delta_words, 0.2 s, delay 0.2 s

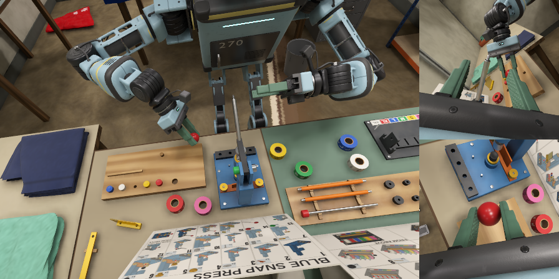R -105 586 379, 51 79 -34, -14 -32 -94, 31. L 90 448 425, -99 0 -12, -7 82 57, 56. Base. Camera 734, -8 84 53, 100 9 0

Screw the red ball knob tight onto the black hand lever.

R right 30 up 68 away 14 tipnear 10 ccw 26 tipleft 16 close 8 L right 0 B500500500
